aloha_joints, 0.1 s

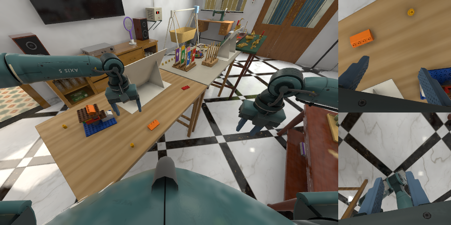R joints 102 74 -104 125 -89 87 -104, 358 -307 145, 0 0 -100, -45 -89 0, 39. L joints 103 39 -108 99 -81 79 70, 476 171 147, 1 0 -100, -22 98 -1, 86. Torso joints 321. Base. Head -1 46. Camera 110 -2 510, 69 -2 -72, -3 -100 0
[1.806, 0.678, -1.890, 1.719, -1.415, 1.371, 1.217, 0.78, 1.781, 1.300, -1.814, 2.177, -1.545, 1.511, -1.808, 0.35, 0.321, 0.000, 0.000, 0.000, -0.026, 0.804]

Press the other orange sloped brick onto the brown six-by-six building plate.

[1.768, 0.574, -1.894, 1.655, -1.424, 1.339, 1.432, 0.78, 1.781, 1.300, -1.814, 2.176, -1.545, 1.510, -1.808, 0.35, 0.321, 0.000, 0.000, 0.000, -0.026, 0.804]
